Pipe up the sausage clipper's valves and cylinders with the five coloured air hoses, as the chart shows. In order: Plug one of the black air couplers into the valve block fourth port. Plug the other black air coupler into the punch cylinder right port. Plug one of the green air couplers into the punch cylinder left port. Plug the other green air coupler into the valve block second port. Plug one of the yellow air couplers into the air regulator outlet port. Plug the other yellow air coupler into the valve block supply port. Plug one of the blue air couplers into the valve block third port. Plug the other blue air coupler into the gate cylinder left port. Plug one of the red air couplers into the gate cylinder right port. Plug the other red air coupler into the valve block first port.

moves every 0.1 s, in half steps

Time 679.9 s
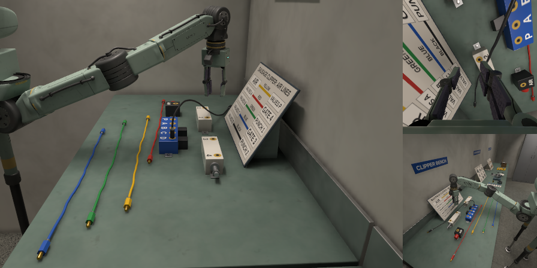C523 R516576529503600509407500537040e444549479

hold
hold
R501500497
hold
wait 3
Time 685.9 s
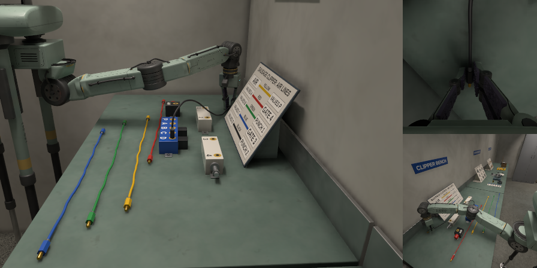C523 R536610600504600508407500536015e458567548

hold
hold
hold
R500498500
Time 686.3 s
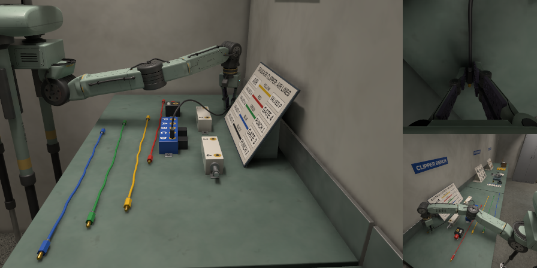C523 R536610600504600508407500536014e458567548

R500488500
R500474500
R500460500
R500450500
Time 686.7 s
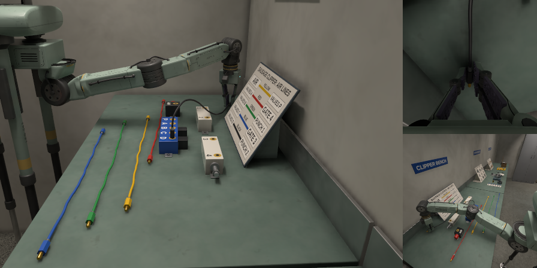C523 R536605600504600509407500536015e458565549

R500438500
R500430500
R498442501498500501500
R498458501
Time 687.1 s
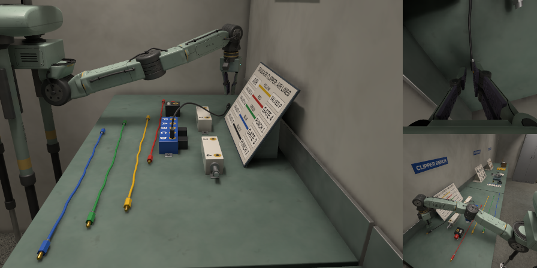C523 R535592599503600508407500536011e456559556

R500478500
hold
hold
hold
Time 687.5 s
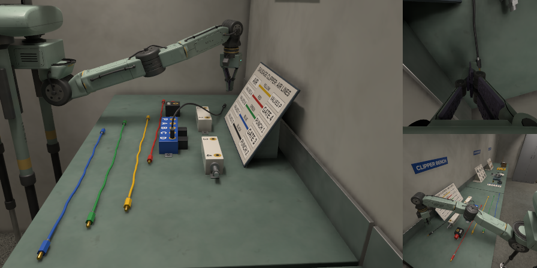C523 R535589599503600508407500536000e456557559

R484516512500490500540
R472532525500480500500
R473540522500478500500
R481538516501482502500
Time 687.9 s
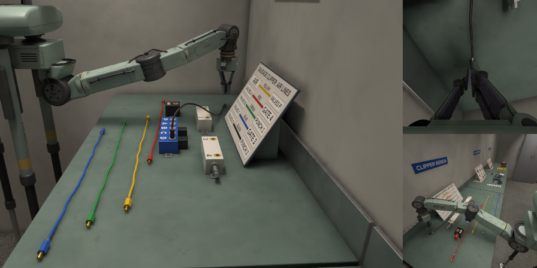C523 R531595603503600508403501526009e457560552

R492524506501490502500
hold
R500500500
hold
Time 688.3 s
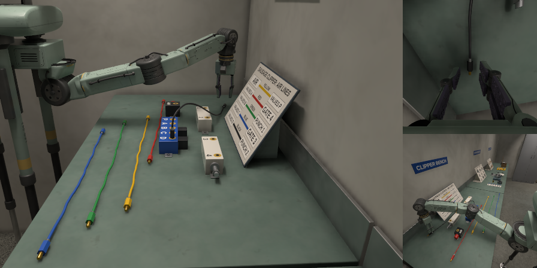C523 R530598604502600508402500522040e457562551

R500504500502500499490
R500522500
R500540500
R500548500
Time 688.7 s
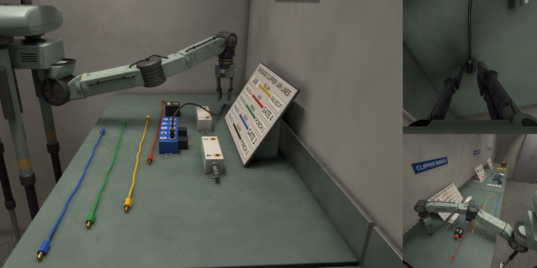C523 R530602604502600509402500522031e458565548

R500544500e501518484
R500536500
R500524500
R500512500
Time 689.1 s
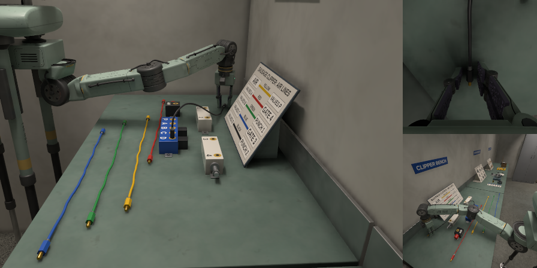C523 R530610604502600509402500522030e458568546

hold
hold
R500500500500500500470
hold
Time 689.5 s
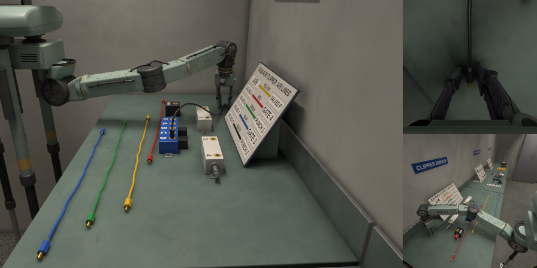C523 R530610604502600509402500522030e458569546

hold
hold
hold
hold
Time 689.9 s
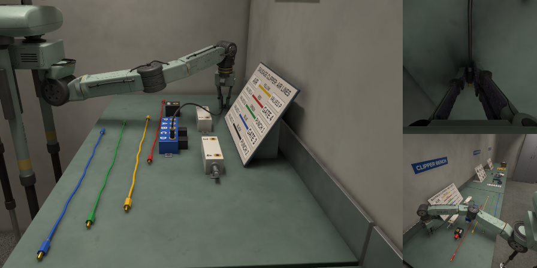C523 R530610604502600509402500522015e458569546

hold
hold
hold
hold
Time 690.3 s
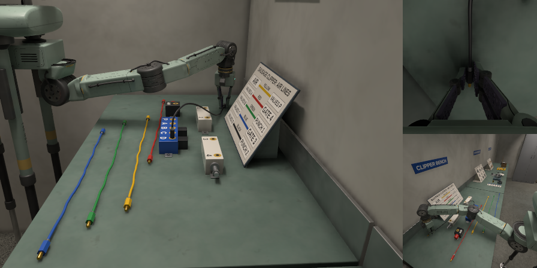C523 R530610604502600509402500522015e458569546

R500494500
R500482500
R500468500
R500454500
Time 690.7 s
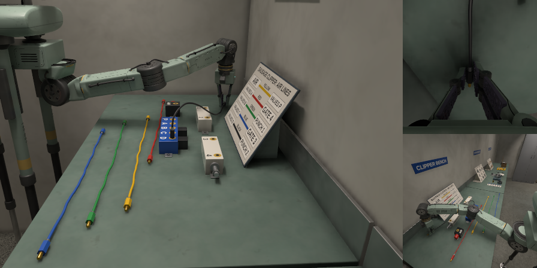C523 R530607604502600509402500522014e458567547

R500442500
R500434500
R500436500
R500446500
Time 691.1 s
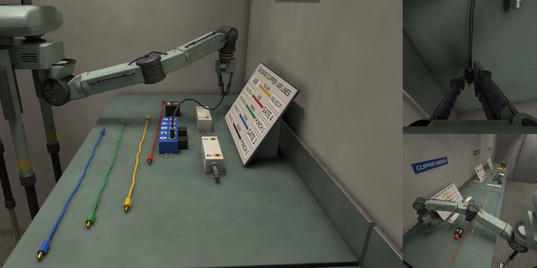C523 R530594604502600509402500522014e457561552

R500464500
R500486500
hold
hold
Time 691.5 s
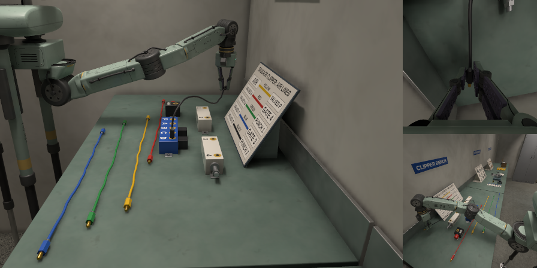C523 R530589604502600509402500522014e456558554

hold
hold
hold
B499499500
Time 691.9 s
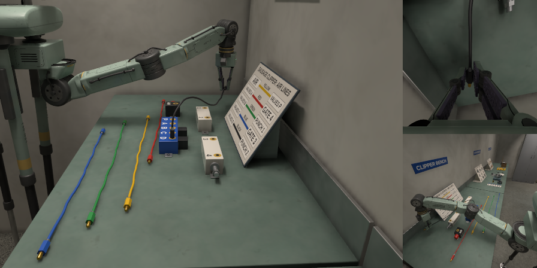C523 R530589604502600509402500522014e456558554

B495496500
B486491500
B476484500
B467478500
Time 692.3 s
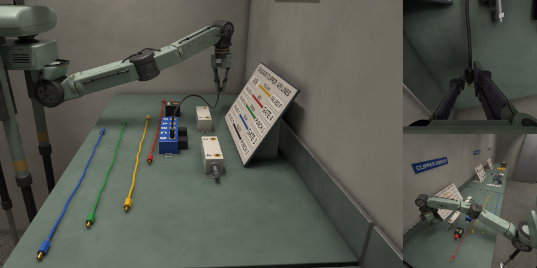C523 R523590599502600509402500522014e451559550

B460473500
B454468500
B448464500
B446463500
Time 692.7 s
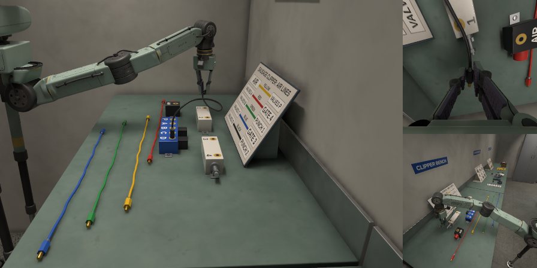C523 R504589583502600509402500522014e433559535

B445463500
B444462500
B445463500
B449465500
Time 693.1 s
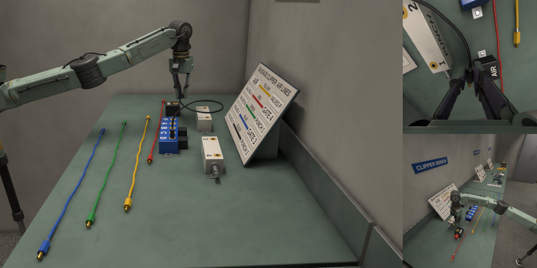C523 R482589565502600509402500522014e411559517

B455469501
B462474501
B469479500
B478485500
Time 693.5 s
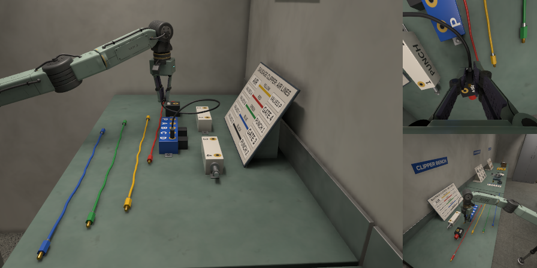C523 R467589553502600509402500521014e394559504

B487491500
hold
hold
hold
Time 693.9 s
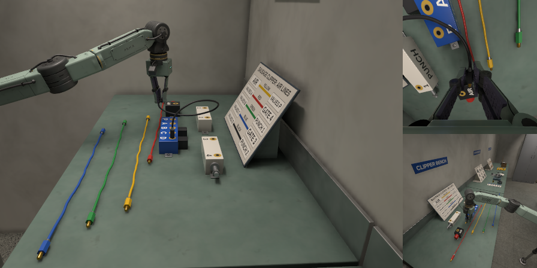C523 R465589552502600509402500521014e391559502

hold
hold
R500500500
hold
R500496500497498499500
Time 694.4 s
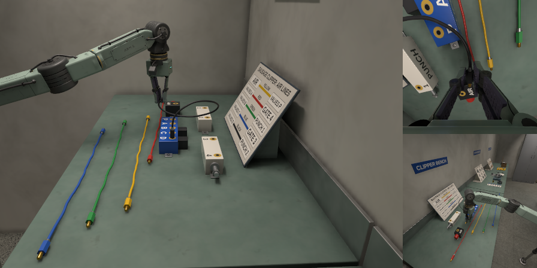C523 R465589552502600509402500521014e392559502

R502484499490492494500
R505476497481486489500
R512478492472478483500
R518486491463474478500
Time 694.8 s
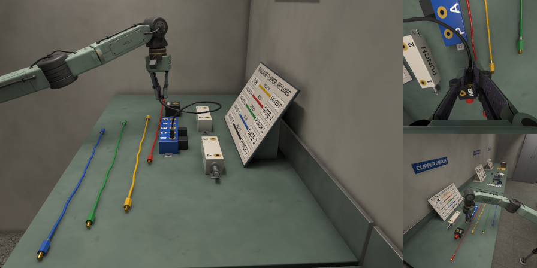C523 R467586551509600497401509511014e390555505

R523494489459470475500
R525498488457470476500
R527498487459470475500
R530498488457470476500e495486494
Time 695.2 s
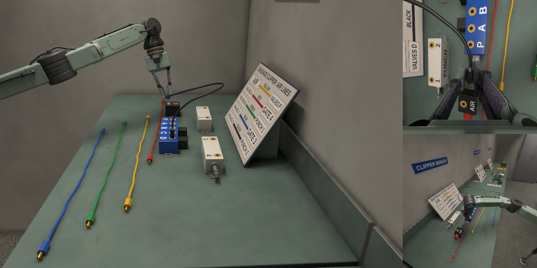C523 R472585549530591472405527484014e390553506

R529500486456472477500
R530498488456472479500
R532498487456472479500
R532494487457472481500
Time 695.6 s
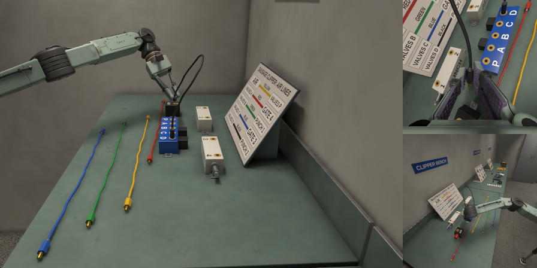C523 R478584546552572454417531455014e389551505

R534492488454472482500
R537490489452474483500
R541490489452474483500e504510498
R549490487452476483500
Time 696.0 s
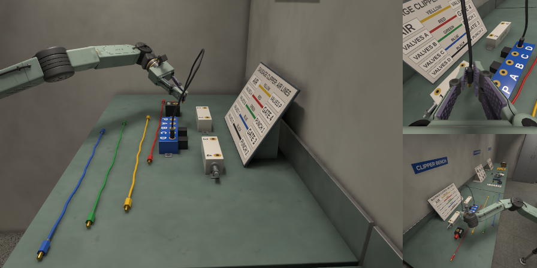C523 R486582544570546445432521430014e389552505

R561498484452476483500
R569506482454478482500
R567522479460482481500
R561532479469484482500
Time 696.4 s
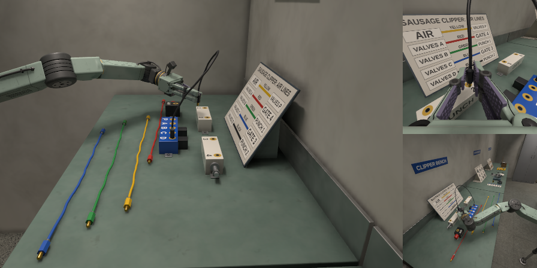C523 R500584540582518446445503417014e391557506

R545536483482490486500
R529530486490494494500
R512518492
hold
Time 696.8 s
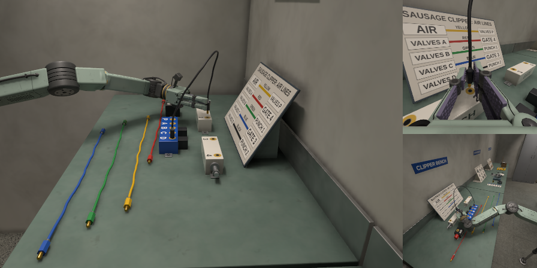C523 R507590537586508449449498414014e392563506

hold
R501500502
hold
hold
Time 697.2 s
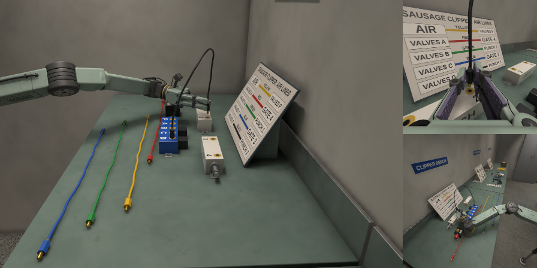C523 R507590537586508449449498414014e392563506

hold
hold
hold
hold
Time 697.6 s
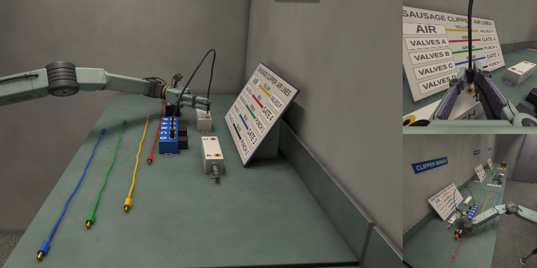C523 R507590537586508449449498414014e392563506

hold
R499502498
R498508496
R498514496
